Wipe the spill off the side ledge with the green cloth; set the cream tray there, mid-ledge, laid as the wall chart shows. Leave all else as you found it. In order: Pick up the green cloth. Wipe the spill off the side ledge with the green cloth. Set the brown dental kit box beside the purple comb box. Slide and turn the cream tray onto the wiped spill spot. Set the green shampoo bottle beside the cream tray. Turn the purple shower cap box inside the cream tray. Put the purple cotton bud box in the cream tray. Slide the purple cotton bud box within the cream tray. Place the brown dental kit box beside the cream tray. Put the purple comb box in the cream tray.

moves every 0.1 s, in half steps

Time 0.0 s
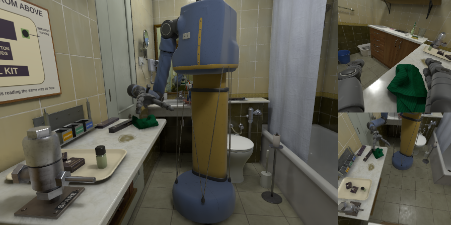C512 R479546488543526414412490453152t500408677i515590678m485590678e470554662

R503498500
R503492500
R503478500e497482500
R503462500e497464500
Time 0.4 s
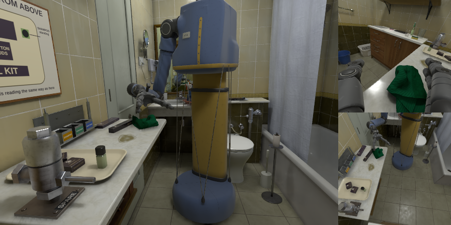C512 R479543488543526414412490453152t500408677i515590678m485590678e470553662

R503450500e497454500
R503450500e494456499
R503454500e496458501
R503470500e503460503
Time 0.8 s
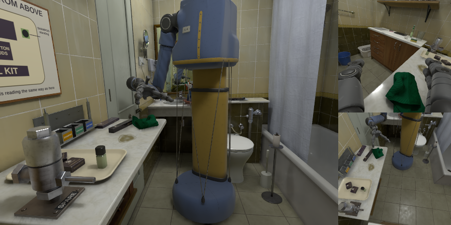C512 R479533487543526414412490453152t500408677i515590678m485590678e469543662

R503486500e503476503
hold
hold
hold
hold
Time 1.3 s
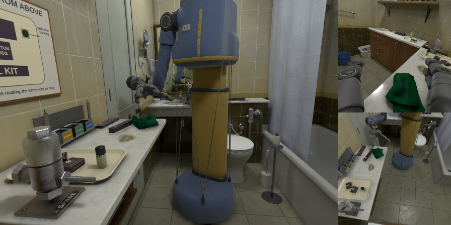C512 R479533487543526414412490453152t500408677i515590678m485590678e470540662

B500501501
B501506505
B503516513
B505527523
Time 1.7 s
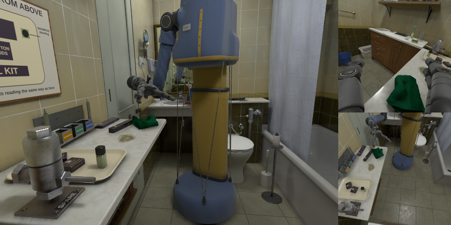C512 R483532485545526414413490451152t500408677i515590678m485590678e472540658

B507537532
B508546539
B509554545
B510560550
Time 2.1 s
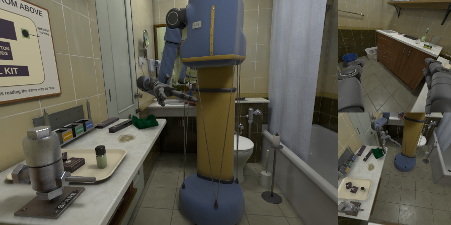C512 R515533462554526420419490442152t500408677i515590678m485590678e483540634

B510564554
B510566556
B510566556
R502498504 B510565554
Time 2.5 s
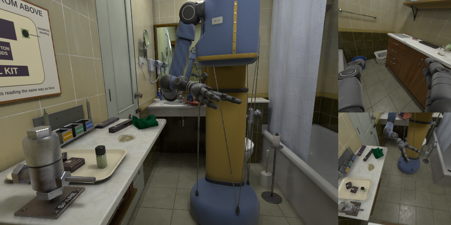C512 R563533438566526430430490429152t500408677i515590678m485590678e503540602

B510561551
B509556547
B508549541
B507540534
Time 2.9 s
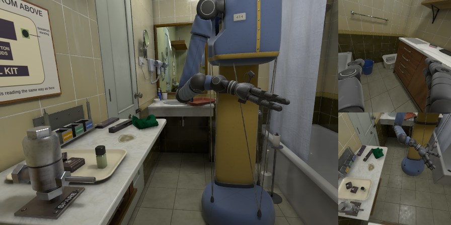C512 R608533423576527440440490420152t500408677i515590678m485590678e525540578

B506530526
B504520517
hold
hold
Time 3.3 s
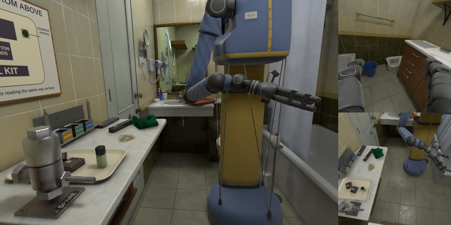C512 R626533419579527444445490417152t500408677i515590678m485590678e534540569

hold
hold
hold
hold
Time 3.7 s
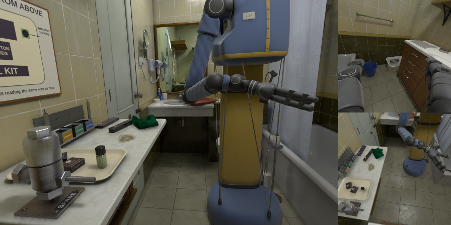C512 R624533419579526444445490417152t500408677i515590678m485590678e534540569

hold
hold
hold
R485496499502504502500t500507500i500493500m500493500
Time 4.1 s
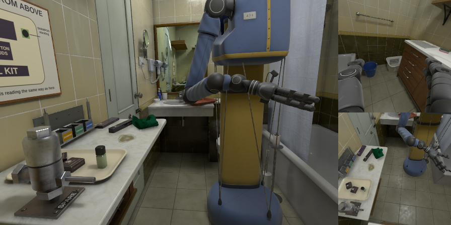C512 R625533419579526444445490417152t500408677i515590678m485590678e534540569

R468494494505510503500t500512500i500488500m500488500
R441494492509518504500t500511500i500489500m500489500
R418492490513524505500t500509499i500490499m500490499
R402490491515528505500t500507499i500490499m500490499
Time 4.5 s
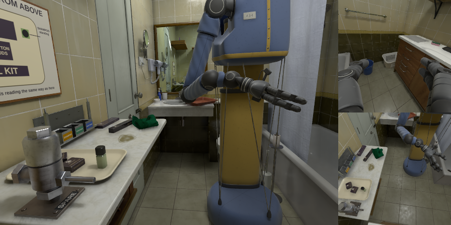C512 R612532417571532437435493424134t500421677i515577678m485577678e530539572

R394492493517532505500t500506500i500489500m500489500
R393490497517534505500t500506500i500488500m500488500
R394490501515536505500t500507500i500487500m500487500
R393492505515536505500t500508500i500488500m500488500e482490530
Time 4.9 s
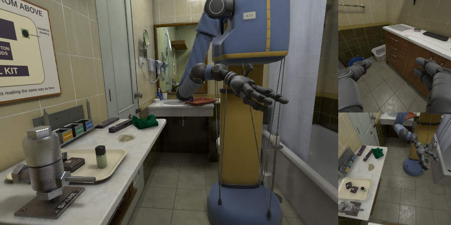C512 R588531416553543427419500441111t500429677i515563678m485563678e524536578

R394494511517536505500t500508500i500495500m500495500
R393494516517536503500t500508500i500495500m500495500
R395496517515536503500t500509500i500496500m500496500
R396498521515538503500t500509500
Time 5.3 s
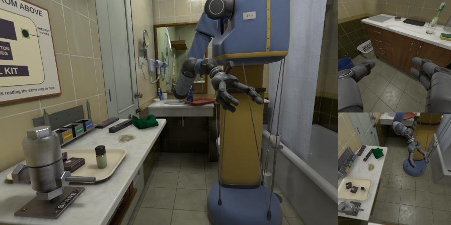C512 R567530418535552422408504461096t500438677i515556678m485556678e518533584

R399496527515538503500t500502500i500496500m500496500
R400498532515538501500t500510500i500488500m500488500
R403500534515538501500t500502500i500499500m500499500
R406502538515538501500t500503500i500499500m500499500
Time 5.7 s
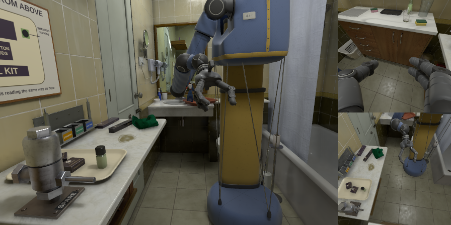C512 R541531424510562422401506492077t500447677i515547678m485547678e514530589

R408502541513538502500t500499500i500505500m500505500
R411504545513540502500t500499500
R411506547513540502500i500503500m500503500
R414506550512540500500e494494511
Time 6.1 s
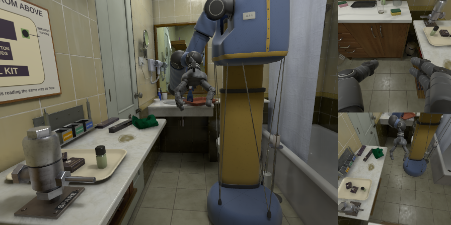C512 R520532433489568428402505520083t500446677i515552678m485552678e510528594

R419508551512538500500e536518497
R437506543510530500500e564536485
R456506535508524500500e594548469
R463506530506522501500e619556453
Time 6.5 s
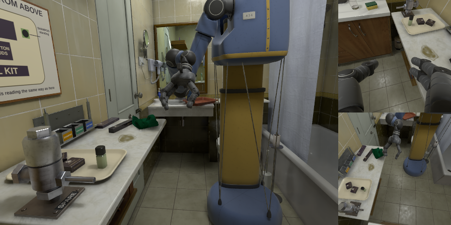C512 R505534442474573436409505542084t500446677i515552678m485552678e523534592

R465506530506520501500e634556438
R462508536509522502500e636548427
R457510541509526502500e636536424
R454512546508528500500e620526437
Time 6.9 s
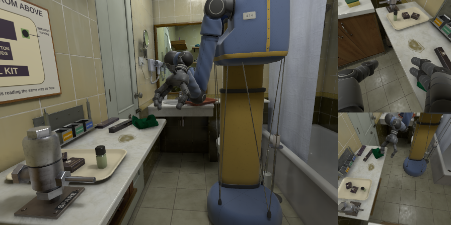C512 R495535450465575444417502556084t500446677i515552678m485552678e551544579

R448512553508532500500e561510488
R441512563510538500500e486494552
R437512572510540500500e430482596
R439510574509540502500e396468611
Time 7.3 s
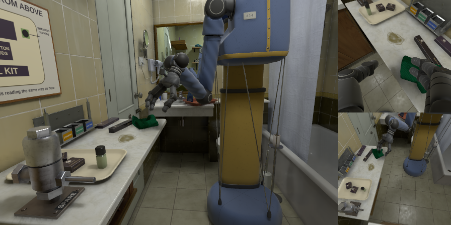C512 R482539463453578460434499575084t500446677i515552678m485552678e557544585

R443510573507538503500e382460612
R450510567507536503500e386452603
R464508554505528503500e412456577
R477504537502518502500e437466553
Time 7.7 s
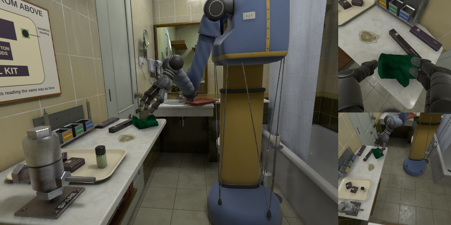C512 R471542477444580477455494589084t500446677i515552678m485552678e536536604

R490500520502510502500
hold
hold
hold
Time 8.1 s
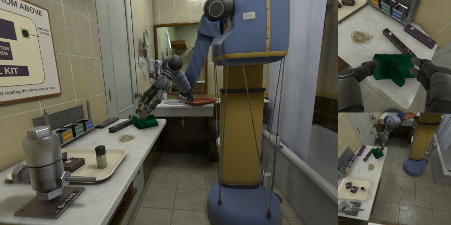C512 R469542480443579480459493591084t500446677i515552678m485552678e531533608

hold
hold
R502496502
R504494501
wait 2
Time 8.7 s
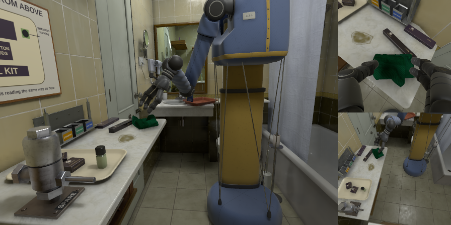C512 R470542479443579480459493591084t500446677i515552678m485552678e532534608

hold
E493499
E471495
E439490
E407484
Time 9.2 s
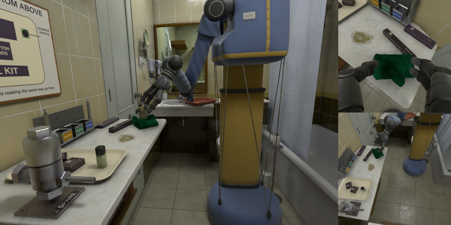C512 R469542479443579480459493591084t500446677i515552678m485552678e532533608

E386480
E382479
E397482
E428488
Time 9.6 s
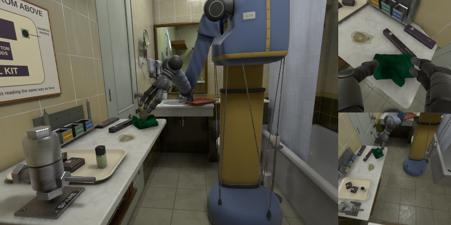C512 R469542479443579480459493591084t500446677i515552678m485552678e532533608

hold
hold
hold
hold
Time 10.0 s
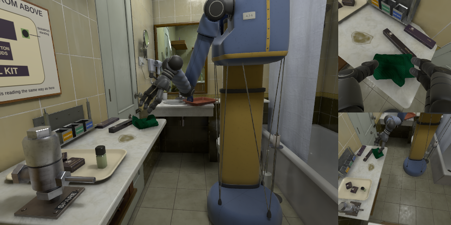C512 R470542479443579480459493591084t500446677i515552678m485552678e532533608

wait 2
R503498502t500499500i500501500m500501500
R502508504t500492500i500508500m500508500e487490517
R501518506e464476533
R498530506e432456549
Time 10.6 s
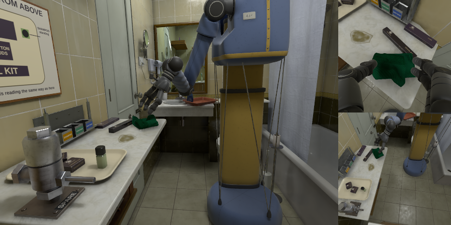C512 R469544480442579481460493591095t500440677i515558678m485558678e527531611

R499542504498500499500e404434560
R500546503e396424554
R503542502e411432537
R504534501e439452521
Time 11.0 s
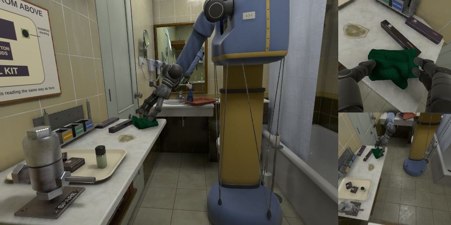C512 R469554481443580481460493591099t500438677i515560678m485560678e504515621

R504524501e466472512
R504512501e490490507
Re508504503
R502500501e516510502
